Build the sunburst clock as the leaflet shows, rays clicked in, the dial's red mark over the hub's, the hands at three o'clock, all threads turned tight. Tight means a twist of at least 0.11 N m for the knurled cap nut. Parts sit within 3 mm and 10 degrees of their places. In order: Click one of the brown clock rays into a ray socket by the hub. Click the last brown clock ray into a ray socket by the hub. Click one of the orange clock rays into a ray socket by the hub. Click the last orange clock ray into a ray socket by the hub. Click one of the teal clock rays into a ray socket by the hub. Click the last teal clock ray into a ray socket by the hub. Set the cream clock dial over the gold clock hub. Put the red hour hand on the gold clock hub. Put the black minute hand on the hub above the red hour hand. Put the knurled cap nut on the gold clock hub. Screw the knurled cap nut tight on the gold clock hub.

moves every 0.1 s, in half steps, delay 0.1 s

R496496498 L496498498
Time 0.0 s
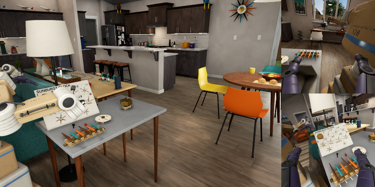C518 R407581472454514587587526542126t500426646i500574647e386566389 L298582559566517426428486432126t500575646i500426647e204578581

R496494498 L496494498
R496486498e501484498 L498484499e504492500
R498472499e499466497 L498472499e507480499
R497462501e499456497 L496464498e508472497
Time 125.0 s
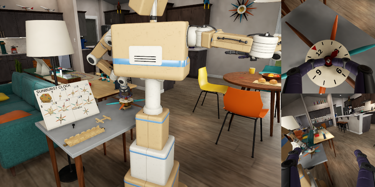C518 R646537540445514582582527551126t500426646i500574647e632517452 L466636635503585553600496500013t500516630i500486631e412544608

L500496500501500498500
L498496499504500498500
L498500499505500497500e508498509
L498506499e511500511
L500508500e509502507
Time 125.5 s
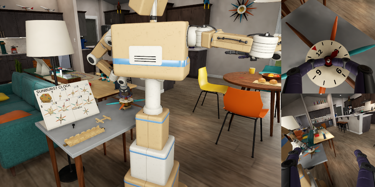C518 R646537540445514582582527551126t500426646i500574647e632517452 L466636635504583555600495500013t500516630i500486631e414543610

hold
L498498499
hold
hold
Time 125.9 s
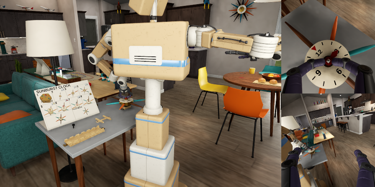C518 R646537540445514582582527551126t500426646i500574647e632517452 L466636635504583555600495500013t500516630i500486631e414543610

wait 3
Lt500497498i500507497
Lt500499499i500502499
Lt500502500i500499500
Lt500504500i500496500
L498500499t500507500i500492500
L498500499t500506500i500490500
Li500493500
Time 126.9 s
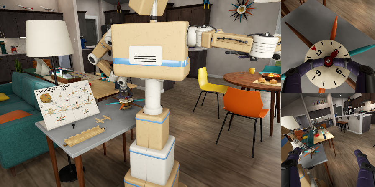C518 R646537540445514582582527551126t500426646i500574647e632517452 L467637635504583555600495500026t500522630i500480631e414543610

Li500497500
hold
hold
hold
Le505494509
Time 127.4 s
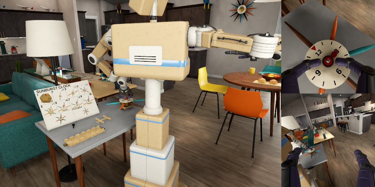C518 R646537540445514582582527551126t500426646i500574647e632517452 L467637635504583555600495500030t500524630i500477631e414543610

L498494499
L498482499
L494466495498498499500
L487444490497494495500
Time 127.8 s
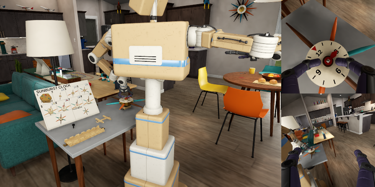C518 R646537541445514582582527551126t500426646i500574647e632517452 L466633635504584555600494501030t500524630i500477631e413541611

L472434478495484491500
L448446456488464483500
L432468441483448476500
L431490443485438473500
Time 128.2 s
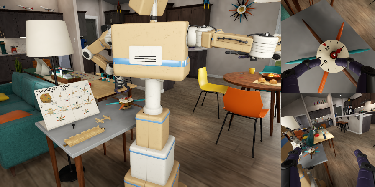C518 R646537540445514582582527551126t500426646i500574647e632517452 L457622627502588548595484526030t500524630i500477631e401530605

L434504445487432474500
L440512447487430477500
L443514450490428480500
L443516450495426483500
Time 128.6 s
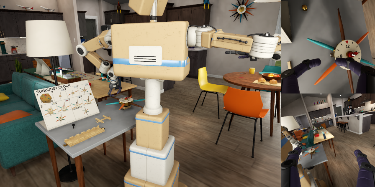C518 R646537540445514582582527551126t500426646i500574647e632517452 L443624615495592540565473571030t500524630i500477631e396526599

L441518449497424488500
L442520447499424489500
L441518449501424488500
L440518447501424488500
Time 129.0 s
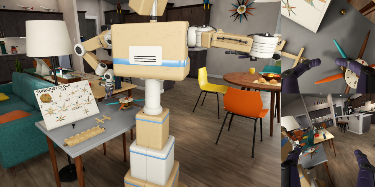C518 R646537540445514582582527551126t500426646i500574647e632517452 L429629602482593531506469595030t500524630i500477631e394526596

L443518450503426490500
L443518450504426488500
L440518447506424487500
L441518449504426485500
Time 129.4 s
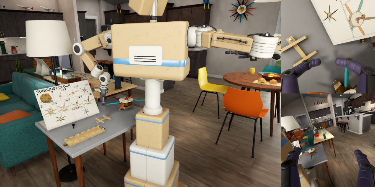C518 R646537540445514582582527551126t500426646i500574647e632517452 L417633593476594524458468585030t500524630i500477631e393525594

L443516450504426482500
L442516451504426482500
L443516453505428481500
L442516451503426480500
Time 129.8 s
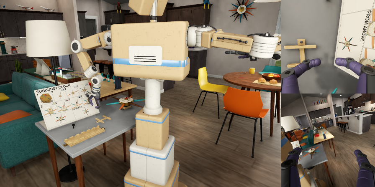C518 R646537540445514582582527551126t500426646i500574647e632517452 L404638580479597513412476542030t500524630i500477631e391521591

L440516450502426478500
L440518450499426479500
L438520449499430479500
L427524440496432479500
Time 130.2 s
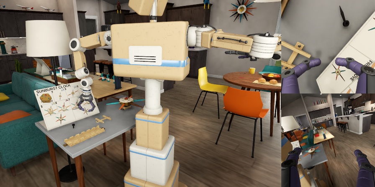C518 R646537540445514582582527551126t500426646i500574647e632517452 L392642570489599505401489496030t500524630i500477631e390521589

L423526436495446481500
L426526439496466486500e506554477
L441524449499484492500
L462520467500494497500
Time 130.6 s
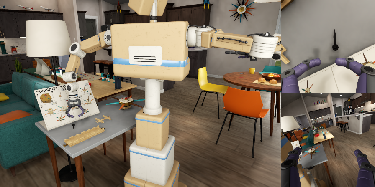C518 R646536540445514582582526551126t500426646i500574647e632517452 L376648556500600500405500468030t500524630i500477631e391531584

L481514482
L492508494
hold
L500498500
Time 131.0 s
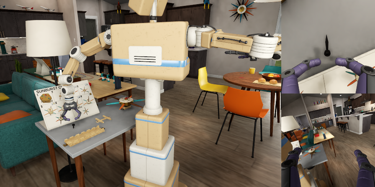C518 R646537540445514582582526551126t500426646i500574647e632517452 L374650555500600500405500468030t500524630i500477631e391535582

hold
L500500500
L500504500
L502512501
L503522500
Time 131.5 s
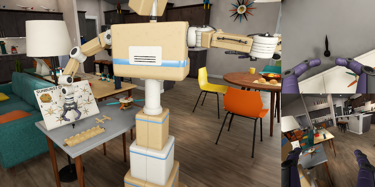C518 R646536540445514582582526551126t500426646i500574647e632517452 L375652555500600500405500468030t500524630i500477631e392536581

L503530500
L503536500
L502534501
L500522500
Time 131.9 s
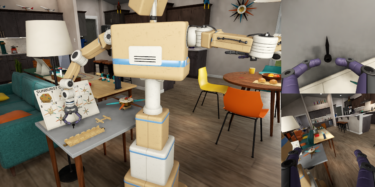C518 R646536540445514582582526551126t500426646i500574647e632517452 L375659555500600500405500468030t500524630i500477631e394542578

L500512500
hold
hold
hold
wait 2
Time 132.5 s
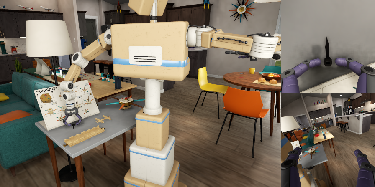C518 R646537540445514582582526551126t500426646i500574647e632517452 L375661555500600500405500468030t500524630i500477630e395544577

L500500503
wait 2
Lt500496500i500502501
Lt500494500i500505500
hold
Lt500497500i500505500
